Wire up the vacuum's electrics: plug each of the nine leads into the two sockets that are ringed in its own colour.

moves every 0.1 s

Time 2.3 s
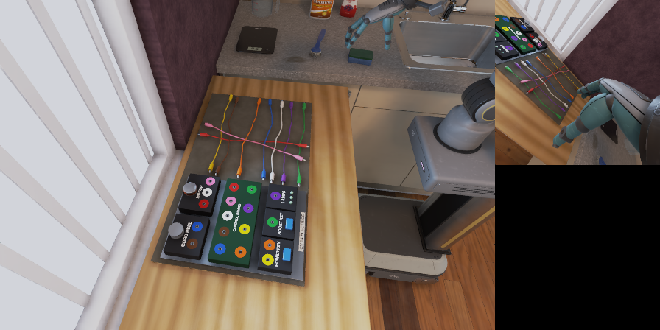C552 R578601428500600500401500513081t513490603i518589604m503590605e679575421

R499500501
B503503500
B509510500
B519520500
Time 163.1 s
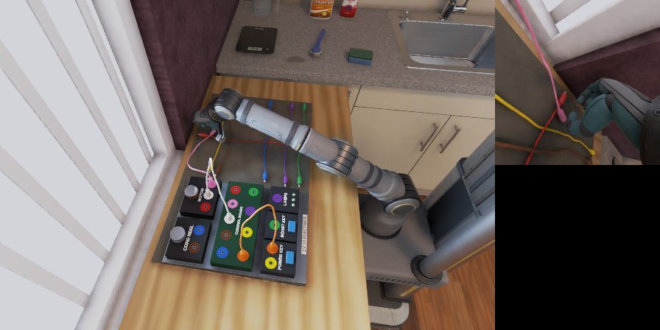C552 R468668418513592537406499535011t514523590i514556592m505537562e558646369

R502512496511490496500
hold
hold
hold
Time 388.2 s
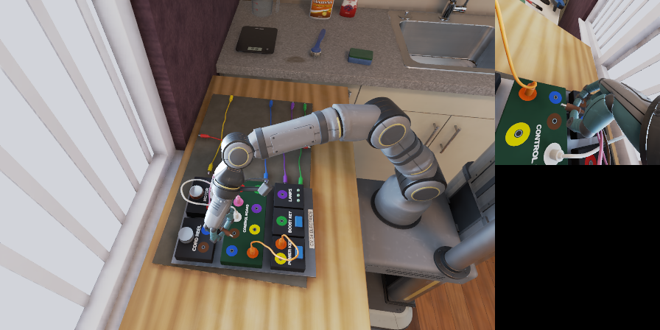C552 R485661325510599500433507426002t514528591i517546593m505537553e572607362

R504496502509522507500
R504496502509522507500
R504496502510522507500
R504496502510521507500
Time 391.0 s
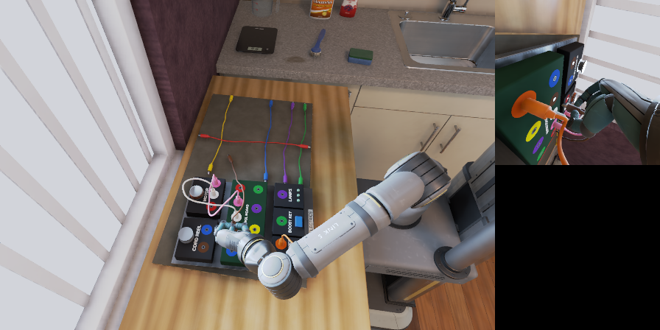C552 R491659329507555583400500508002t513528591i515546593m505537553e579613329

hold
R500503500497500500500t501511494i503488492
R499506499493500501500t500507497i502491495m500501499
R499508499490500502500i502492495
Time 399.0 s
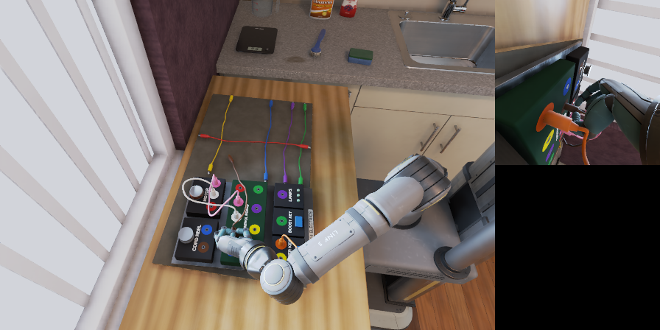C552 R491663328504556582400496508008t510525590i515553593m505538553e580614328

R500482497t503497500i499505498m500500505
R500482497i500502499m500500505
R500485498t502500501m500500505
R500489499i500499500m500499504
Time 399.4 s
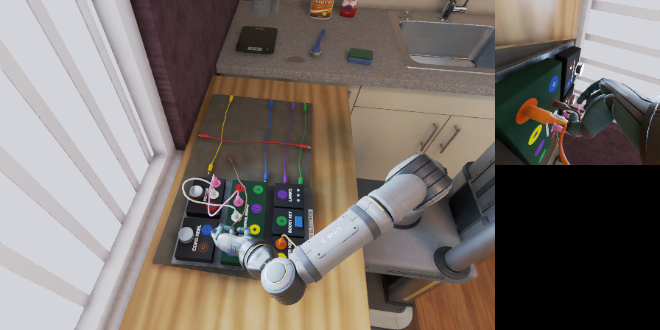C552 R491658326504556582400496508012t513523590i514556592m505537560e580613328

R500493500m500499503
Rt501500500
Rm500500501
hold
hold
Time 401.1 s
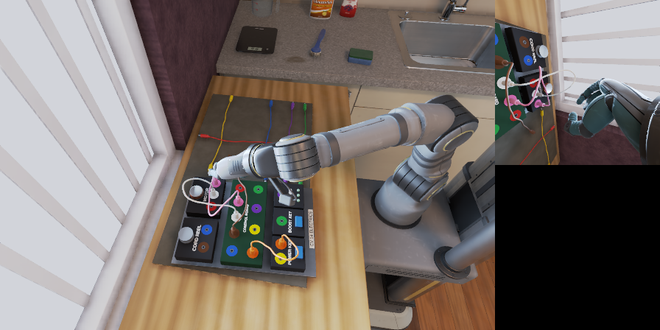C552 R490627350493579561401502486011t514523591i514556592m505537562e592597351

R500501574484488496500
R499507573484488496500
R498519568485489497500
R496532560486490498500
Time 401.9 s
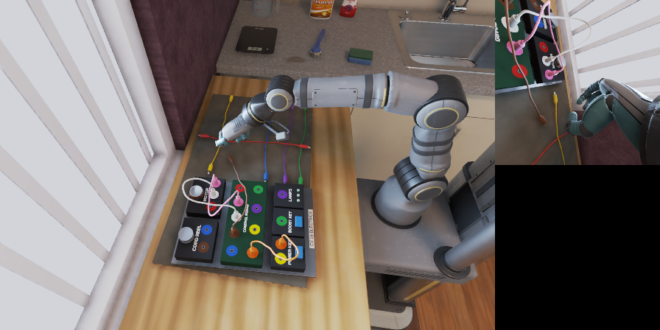C552 R488649384488593534407501464011t514523591i514556592m505537562e594595363

R496541516495497499500
R497529511497498500500
R499517506498498500500
R500508503499499500500
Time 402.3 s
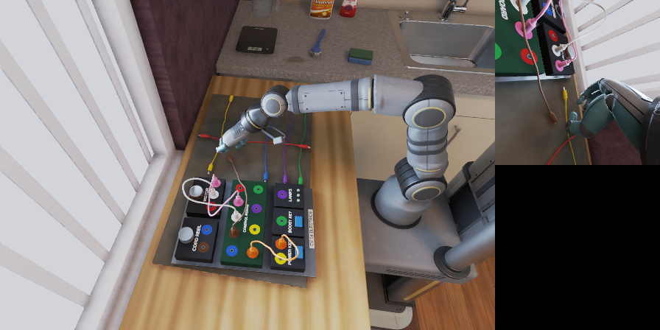C552 R488658388488594531407500462011t514523591i514556592m505537562e590596365

hold
hold
hold
R499523502504501502500
R498542503508502503500
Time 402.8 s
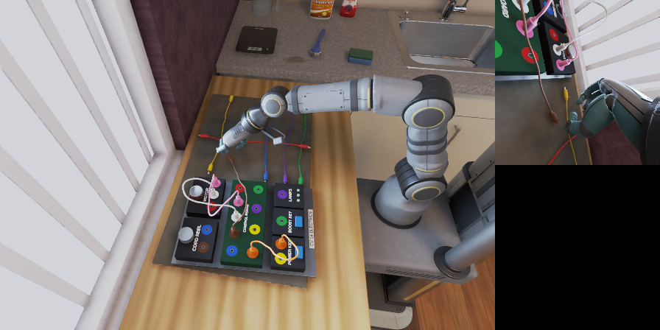C552 R488660388487594531408500462011t514523591i514556592m505537562e590597365

R498542503508502503500
hold
hold
hold
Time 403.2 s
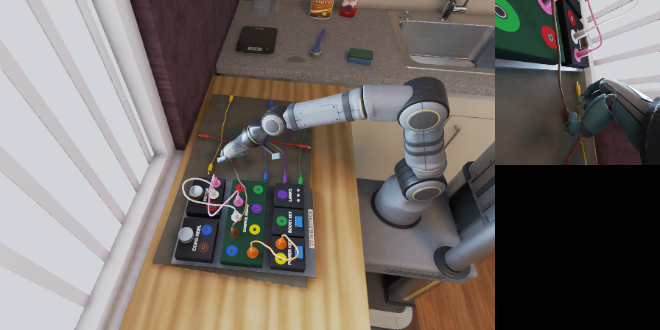C552 R487670389485592538407500464011t514523591i514556592m505537562e588597365

hold
R500501502499497499500
R499503504497494498500
R498505506494490497500
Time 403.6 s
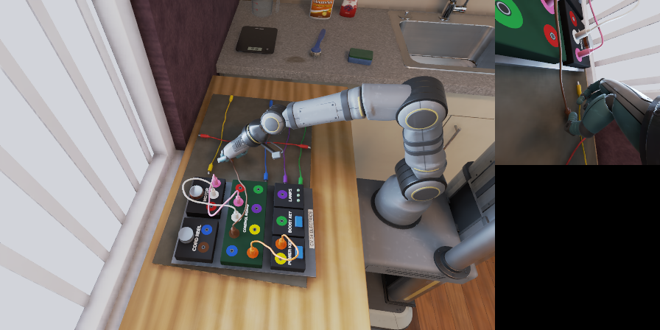C552 R487671389485592536408501460011t514523591i514556592m505537562e587598366

R497506507492487496500
R497507507491486496500
R498507507492487497500
R498508505494491498500
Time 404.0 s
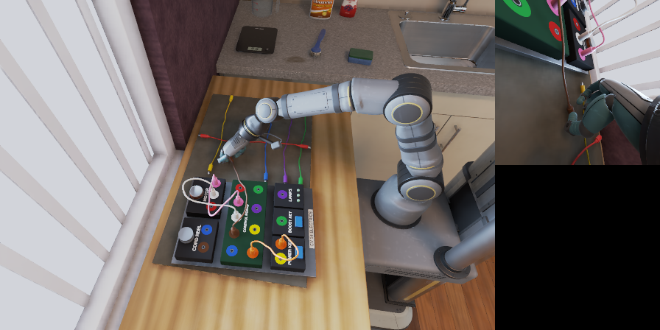C552 R486674391485596525415500447011t514523591i514556592m505537562e584600372

R499509503
R499508501
R500506500
hold
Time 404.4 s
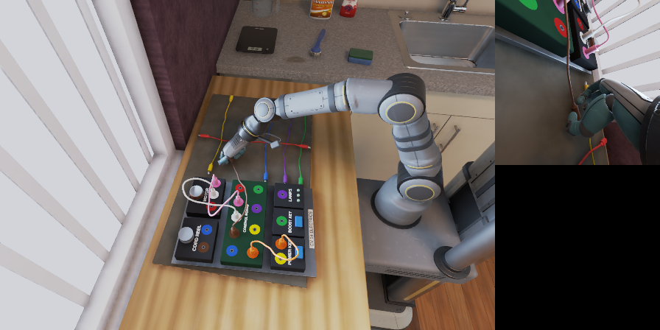C552 R486676391485596523417500445011t514523591i514556592m505537562e582601374

R500501501
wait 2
Rt501505500i501495500
hold
Rt500504500i500495500
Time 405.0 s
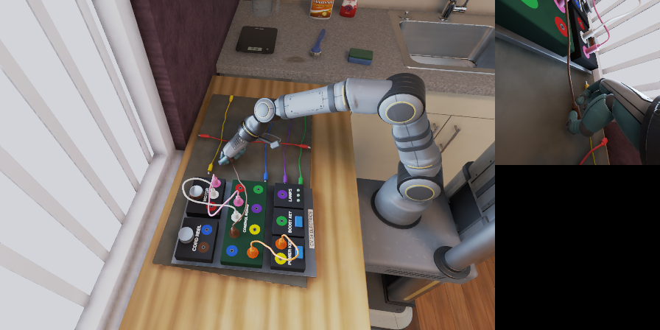C552 R486676391485596523417500445007t515526591i515553592m505537562e582601374

Rt500502500i501495500
Rt500501500i501495500
Rt500502500i501495500
Rt500499499i500499499
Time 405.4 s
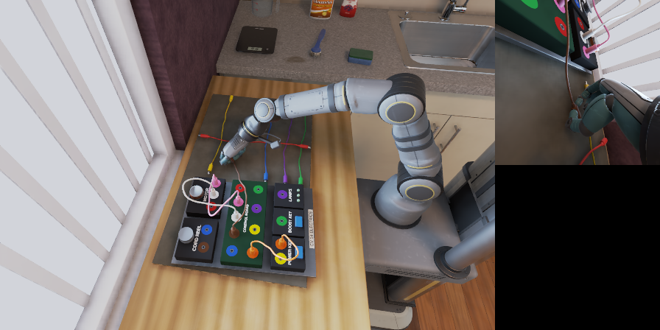C552 R486676391485596523417500445003t515527591i516548593m505537562e582601374

Rt500502498i500498498m500500499
Rt500504497i500496496m500500497
Rt501505497
Rt501506498i501494498m500500497
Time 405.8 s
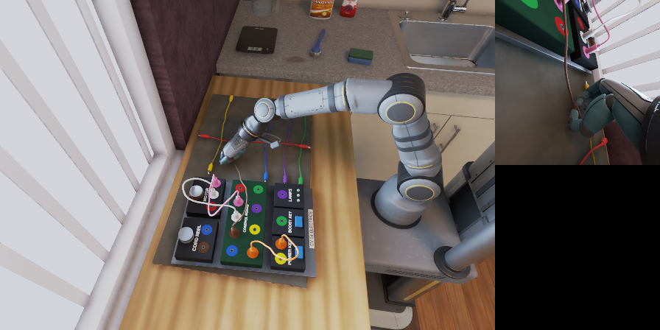C552 R486676391485596523417500445003t515527590i515548591m505537560e582601374

Rm500500497
hold
Rm500500497
hold
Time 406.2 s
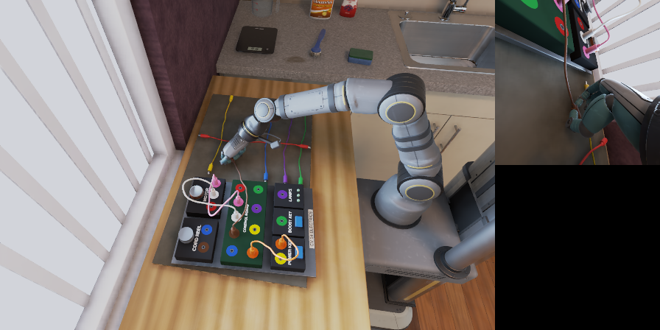C552 R486676391484596523417500445003t515527590i516547592m505537556e582601374

hold
R500497500t501510495i502492495m500500498
R500493500t501513493i502489493
R500487500m500501498
R500484500t502514493i501487492
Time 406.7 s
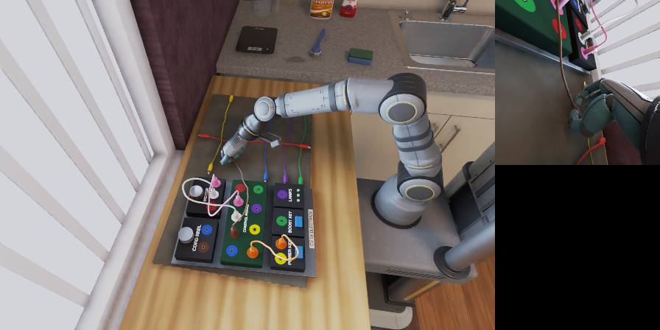C552 R486674391484596523417500445002t514528590i517547592m505537554e583601373

R500485500m500501499
R500488501
R500492501
hold
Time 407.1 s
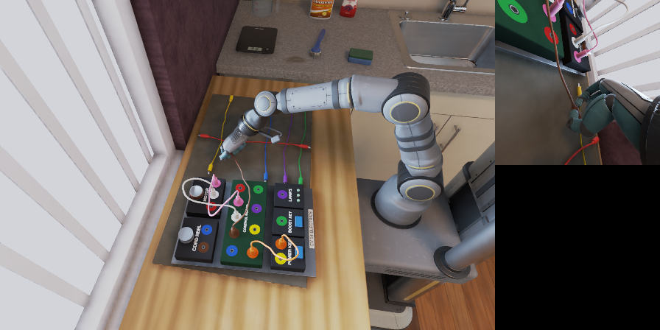C552 R486670391485596523417500445003t514527590i516547592m505538553e584600373

Rt503510495i502490495
Rt502507497i501494497m500500499
hold
Ri498494496
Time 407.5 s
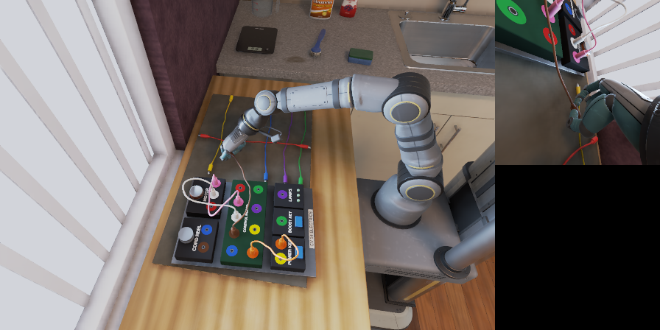C552 R486670392485596523417500445002t515527590i518547592m505538553e584600373

hold
hold
hold
R500502500
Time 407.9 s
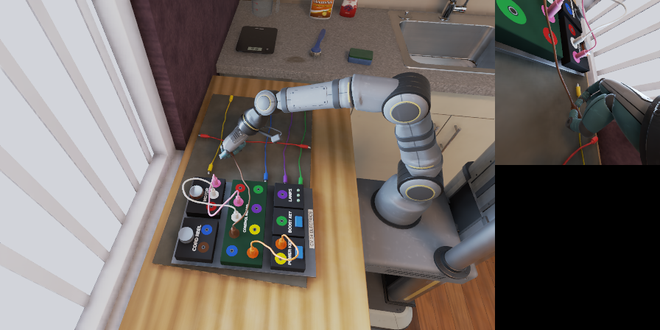C552 R486670392485596523417500445003t515527591i515547592m505538552e584600373

R500505500
R500509500
R500511500
R500513500
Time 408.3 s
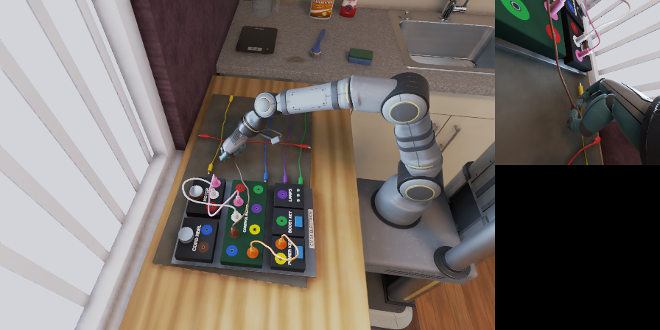C552 R486672392485596523417500445003t515527591i515547592m505538552e583601373

R500513500
R500512501
R500509501
hold
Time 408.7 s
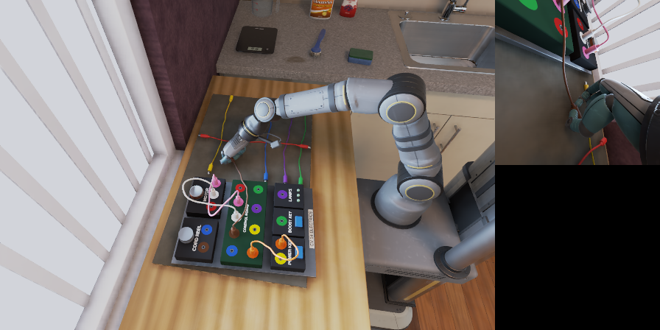C552 R486676391485596523417500445003t515527591i515547592m505538552e582601374

hold
hold
Rt501506498i501495498
Rt500502499i500498499
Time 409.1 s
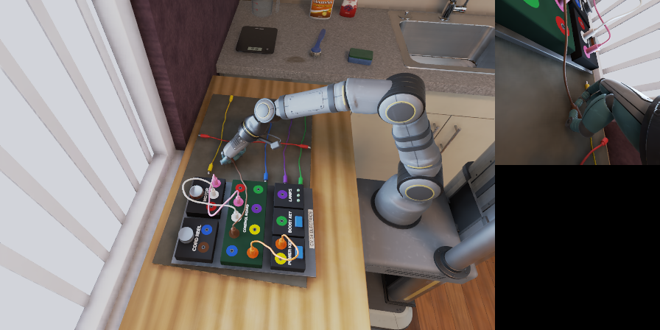C552 R486677392484596523417500445003t515527591i515547592m505538552e582601374

Rt500499500i500501500
Rt500498500
Rt500498500i500502500
Rt500497500i500503500
